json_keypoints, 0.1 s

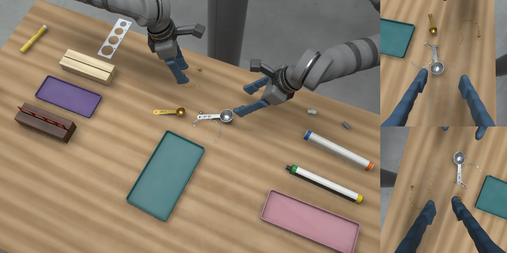R 458 -15 140, 3 26 -96, 93 34 13, 34. L 472 175 101, 3 -54 -84, -99 9 -10, 66. Camera 1012 223 1110, -38 -16 -91, -31 95 -4
{"right": {"points": [453.9, -46.7, 255.4, 432.9, -24.6, 136.3, 482.9, -6.1, 143.0]}, "left": {"points": [468.3, 239.4, 202.4, 429.7, 178.7, 97.2, 514.7, 171.0, 105.4]}}

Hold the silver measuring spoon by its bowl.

{"right": {"points": [458.2, -35.2, 240.1, 439.8, -4.0, 122.6, 492.6, 3.4, 128.5]}, "left": {"points": [469.4, 233.1, 177.9, 438.1, 158.2, 79.6, 523.3, 165.9, 84.0]}}
